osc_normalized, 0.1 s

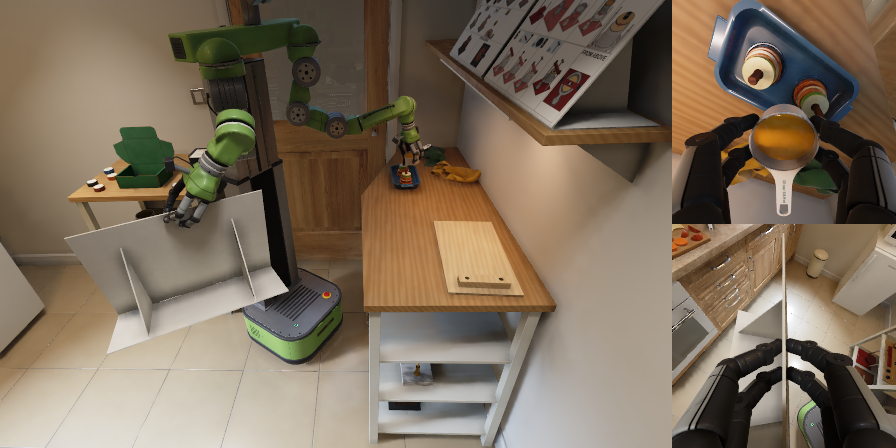R 362 -625 1236, -44 -53 -72, -87 45 20, 0, tips 18 -6 145, 18 8 146, -18 8 146, -18 -5 146. L 413 516 977, 9 20 -97, -90 43 0, 54, tips 19 35 146, 18 -35 146, -18 -36 146, -18 36 146. Base. Camera 1091 -955 1662, -52 66 -55, 81 59 -5

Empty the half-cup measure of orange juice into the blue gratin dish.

[0.000, 0.000, 0.000, 0.000, 0.000, 0.000, 1.00, 0.000, 0.000, 0.000, 0.000, 0.000, 0.000, 0.000, 0.000, 0.000, 0.000, 0.000, 0.000, -0.004, -0.006, 0.005, 0.062, -0.021, 0.001, 0.38, 0.000, 0.000, 0.000, 0.000, 0.000, 0.000, 0.000, 0.000, 0.000, 0.000, 0.000, 0.000, 0.000, 0.000, 0.000]
